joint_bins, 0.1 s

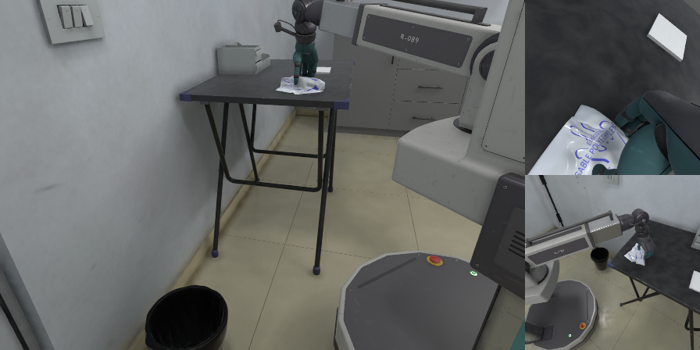R joints -6 99 116 -12 -85 53, 684 55 773, -19 28 -94, 66 -67 -34, 42, tips 16 21 122, 21 79 123, 4 78 123, -13 79 119, -27 80 107. Torso joints 412. Camera -282 725 1013, 78 -42 -46, -49 -87 -2

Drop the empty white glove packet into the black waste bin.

128 128 129 128 128 128 111 128 126 128 128 130 128 128 128 128 128 129 128 128 130 128 128
